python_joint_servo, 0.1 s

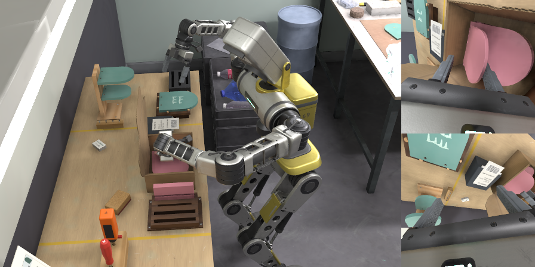R joints 83 109 -53 130 111 -84 4, 307 -375 238, 43 17 -88, -37 93 0, 110. L joints 97 24 -104 89 135 -50 30, 430 -59 116, -20 -67 -72, 21 69 -70, 57. Torso joints 355. Base. Camera 699 1245 1277, -23 -74 -64, -94 33 -4
right.servo_j([1.447, 1.909, -0.922, 2.262, 1.933, -1.458, 0.064])
right.gripper.move(0.110)
left.servo_j([1.695, 0.416, -1.816, 1.556, 2.350, -0.877, 0.522])
left.gripper.move(0.057)
torso.move(0.355)
base.move(0.000, 0.000, 0.000)

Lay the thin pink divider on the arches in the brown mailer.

left.servo_j([1.696, 0.419, -1.816, 1.561, 2.349, -0.875, 0.524])
left.gripper.move(0.097)
